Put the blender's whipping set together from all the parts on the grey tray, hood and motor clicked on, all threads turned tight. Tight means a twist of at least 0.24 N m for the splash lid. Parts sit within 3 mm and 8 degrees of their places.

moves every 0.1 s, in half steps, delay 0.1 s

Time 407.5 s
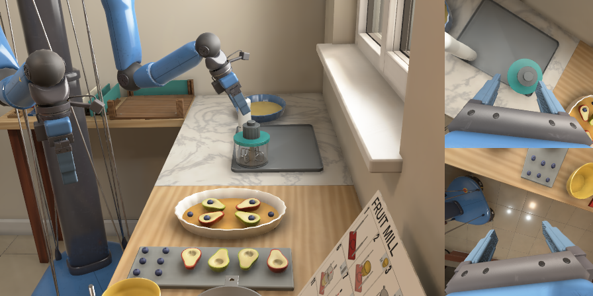C523 R407611482502600499539498408094e356576541 L505620615540590513533499405074e414597637

L498502600501478502500
L498502600503478501500
L499504602502478499500
L499504602500478500500
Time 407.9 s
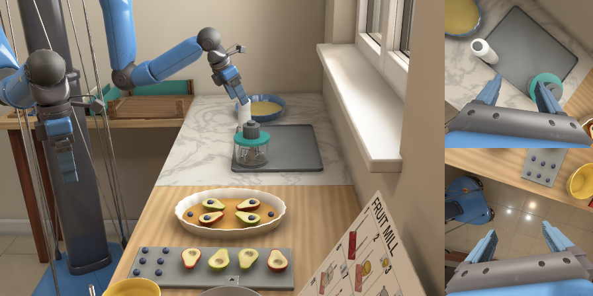C523 R407611482502600499539498408094e356576541 L504621638537591520548500412069e409597637

L498506598501480502500
L501510591502482499500
L505518569502486499500
L506522542503490501500
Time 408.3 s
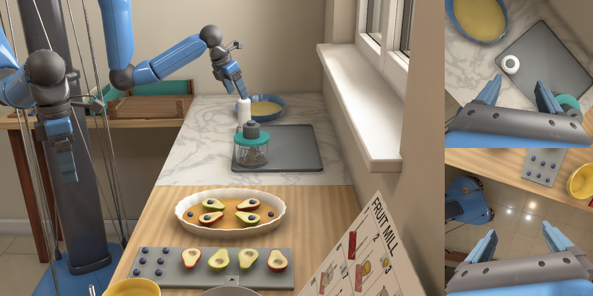C523 R407611482502600499539498408094e356576541 L504622655534591524558500419069e409597636

L508516519
L504510507500498500500
hold
L500502500
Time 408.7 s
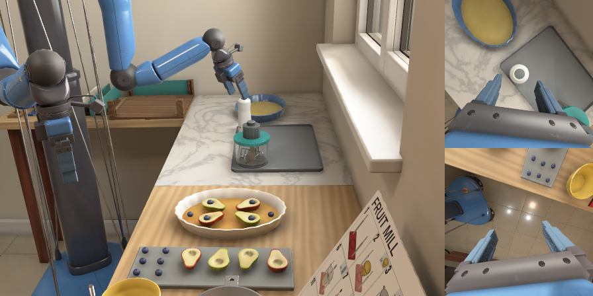C523 R407611482502600499539498408094e356576541 L505626659533591526561500421069e410597636

hold
hold
L508518504
L515538512
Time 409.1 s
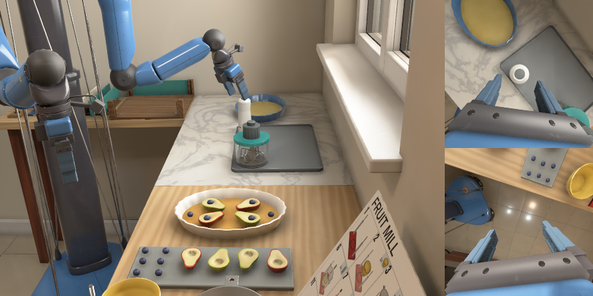C523 R407611482502600499539498408094e356576541 L505627659533591526561500421069e410597636

L519548514
L521550513
L518546512
L515538512502500499492
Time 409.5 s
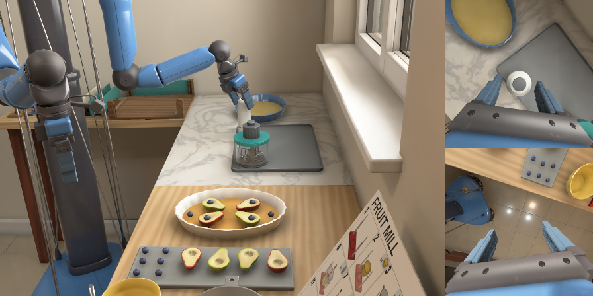C523 R407611482502600499539498408094e356576541 L510638662533591526561500421069e412597636

L510528508
L506518506
L502508503
hold
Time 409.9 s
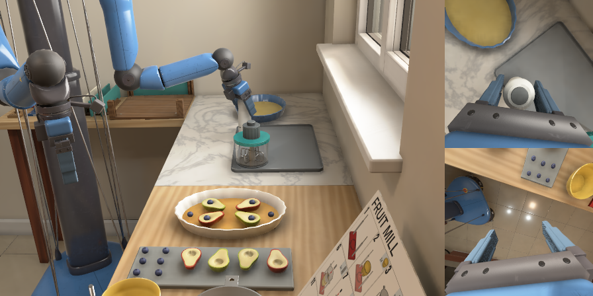C523 R407611482502600499539498408094e356576541 L511643664533590526561501421061e413597636

L500500500
L500500500500500500460
L500498500500500500460
L500498500500500500460
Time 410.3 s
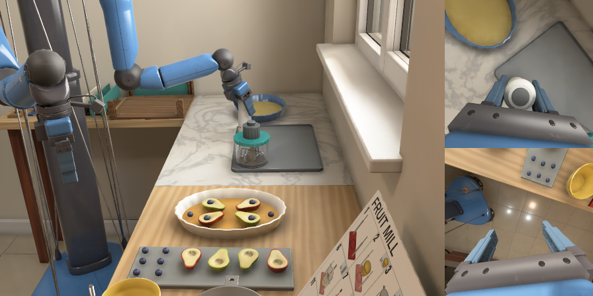C523 R407611482502600499539498408094e356576541 L511643664533590526561501421050e413597636

L500498500500500500490
L500498500500500500490
L500498500500500500490
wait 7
L500496500
hold
hold
hold
L499470488500506500500
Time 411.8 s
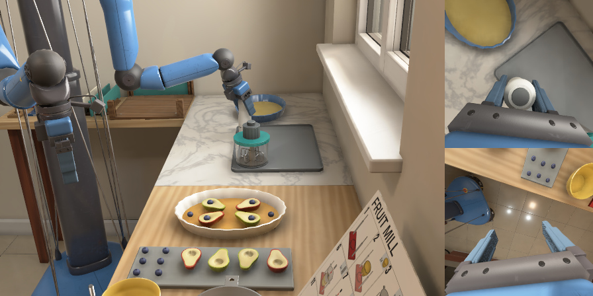C523 R407611482502600499539498408094e356576541 L511643664533591526561501421049e413597636

L499442474500512500500
L501428451499520498500
L504426430499526498500
L503430418500528500500
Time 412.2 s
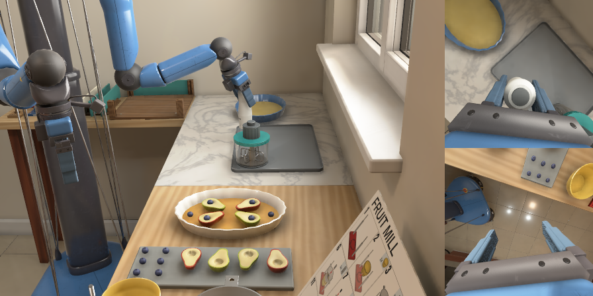C523 R407611483502600499539498408094e357576541 L512629654537590521549500413049e413597636

L504434413498528501500
L505436410498528501500
L505438410500528500500
L505438410500528500500
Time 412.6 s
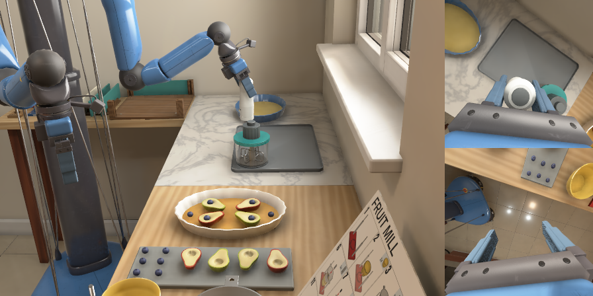C523 R407611482502600499539498408094e356576541 L514615634541590513530500405049e419597636

L502438410498528501500
L502438407498528501500
L503444408499528498500
L503460416499526498500
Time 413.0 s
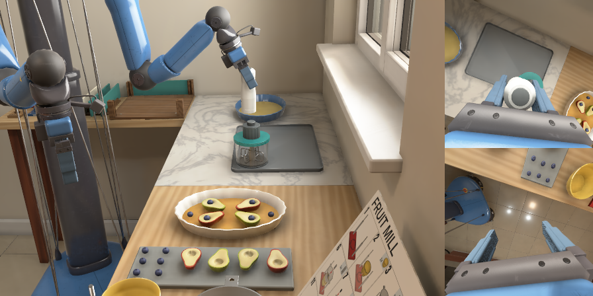C523 R407611482502600499539498408094e356576541 L515602614542590504509500400049e429596632

L501480430498520501500
L501508456498514501500
L501528480500510500500
L498528494500506500500
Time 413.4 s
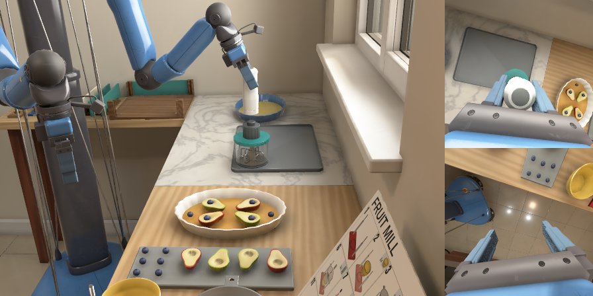C523 R407611482502600499539498408094e356576541 L516603603542591499497500400049e430596629

L497516499
L498508501
L500504500
L500502500
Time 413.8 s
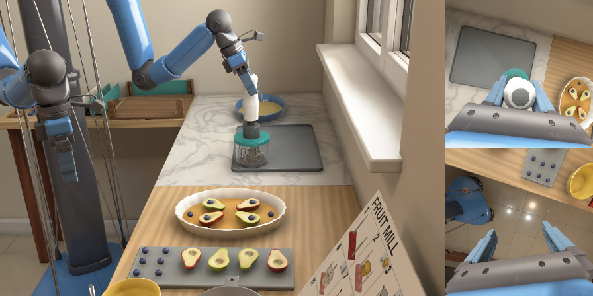C523 R407611482502600499539498408094e356576541 L515606603542591498496499400049e429596630

hold
hold
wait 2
L499498503
L498502504502500499500
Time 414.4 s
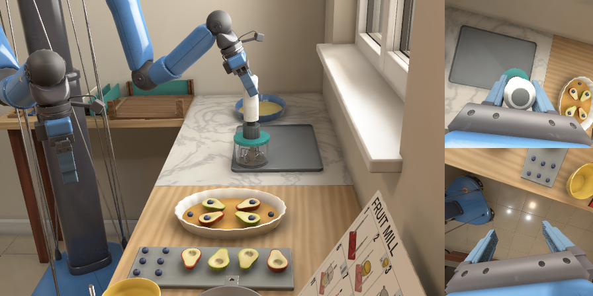C523 R407611482502600499539498408094e356576541 L516606603542591498496500400049e429596630

L499506503
L498510501
L498514501
L498518501
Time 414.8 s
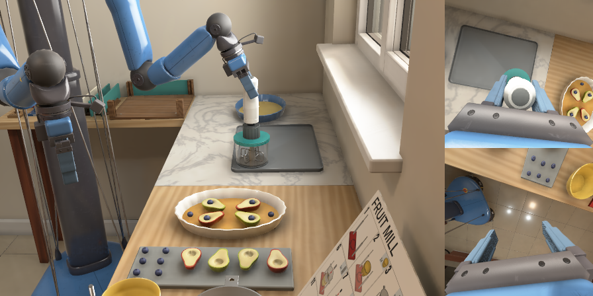C523 R407611482502600499539498408094e356576541 L516609604542591499496500400049e427596631

hold
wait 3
L498500501
hold
hold
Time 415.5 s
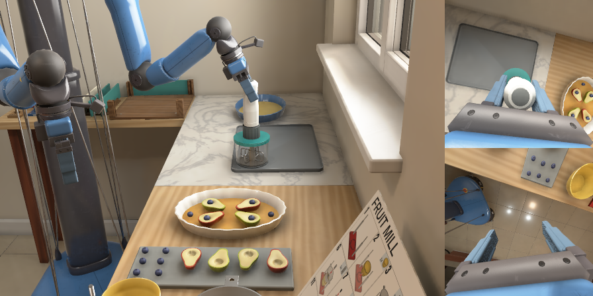C523 R407611482502600499539498408094e356576541 L515611604543590498496500400049e426596631

L499508503
L501518502
L501528502
L500536500
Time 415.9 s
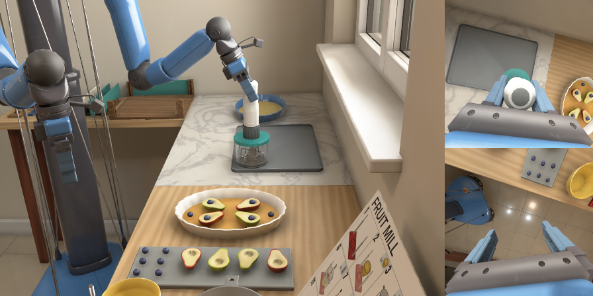C523 R406610482503600499539498408094e356576541 L515611604544590498496500400049e426596632

L501540502
L501542502
hold
L499540503
L499528503
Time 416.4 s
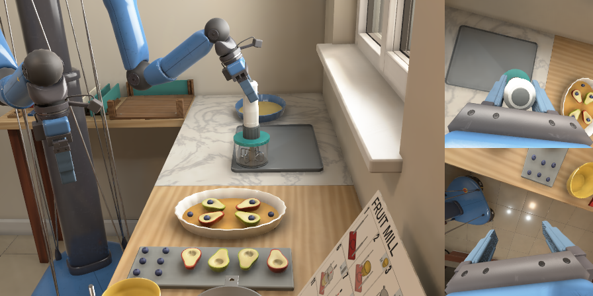C523 R406611483503600499539498408094e356576541 L516611604545589498496500400049e425597632

L499516503
L499504503
L498496501
L498492501
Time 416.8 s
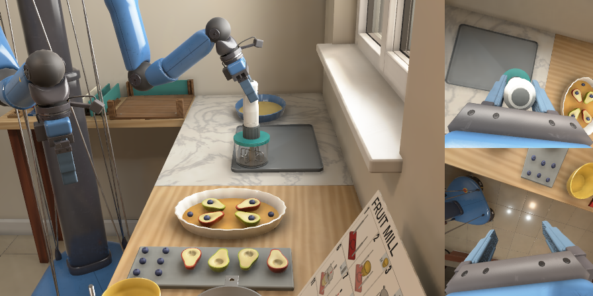C523 R407611482502600499539498408094e357577541 L516611604543590498496500400049e426597631

L498490501
hold
L498490501
hold
